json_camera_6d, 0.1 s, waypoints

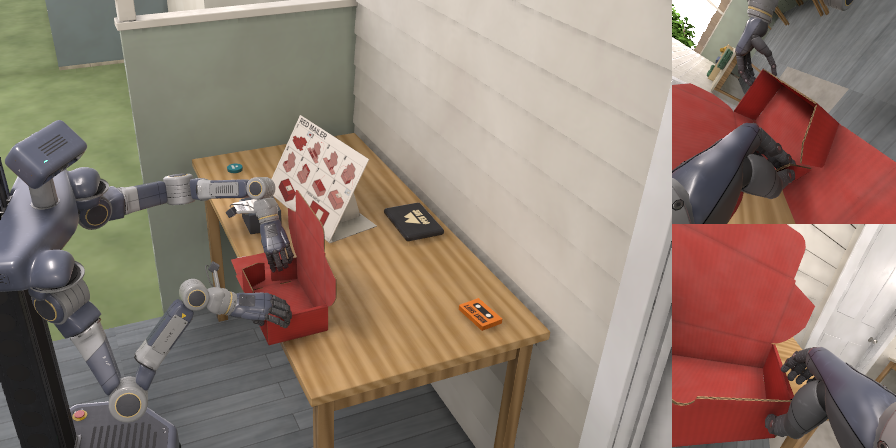R -165 248 1934, 39 58 71, 92 -30 -26, 62, tips 15 9 124, 22 89 125, 4 83 126, -13 84 122, -28 85 109. L -178 127 2172, 16 81 57, -20 -54 82, 0, tips 16 -38 124, 24 -49 125, 4 -52 124, -12 -52 121, -28 -53 108. Base. Camera 2085, 0 -85 -52
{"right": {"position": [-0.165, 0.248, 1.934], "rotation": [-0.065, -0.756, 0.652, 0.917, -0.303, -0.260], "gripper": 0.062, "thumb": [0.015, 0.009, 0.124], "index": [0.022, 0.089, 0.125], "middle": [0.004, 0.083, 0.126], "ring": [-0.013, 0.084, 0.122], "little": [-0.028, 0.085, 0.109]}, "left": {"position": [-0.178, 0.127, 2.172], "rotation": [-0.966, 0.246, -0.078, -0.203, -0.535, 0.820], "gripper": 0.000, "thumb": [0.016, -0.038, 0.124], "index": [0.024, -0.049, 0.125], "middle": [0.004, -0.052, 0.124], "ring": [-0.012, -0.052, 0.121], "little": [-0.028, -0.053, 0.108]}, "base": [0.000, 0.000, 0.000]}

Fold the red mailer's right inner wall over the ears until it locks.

{"right": {"position": [-0.167, 0.251, 1.934], "rotation": [-0.051, -0.753, 0.656, 0.922, -0.287, -0.258], "gripper": 0.051, "thumb": [0.015, 0.012, 0.124], "index": [0.020, 0.077, 0.125], "middle": [0.004, 0.081, 0.125], "ring": [-0.013, 0.082, 0.122], "little": [-0.028, 0.084, 0.109]}, "left": {"position": [-0.179, 0.129, 2.173], "rotation": [-0.968, 0.240, -0.078, -0.199, -0.537, 0.820], "gripper": 0.000, "thumb": [0.015, -0.038, 0.124], "index": [0.021, -0.050, 0.125], "middle": [0.004, -0.052, 0.124], "ring": [-0.012, -0.052, 0.121], "little": [-0.028, -0.054, 0.108]}, "base": [0.000, 0.000, -0.001]}
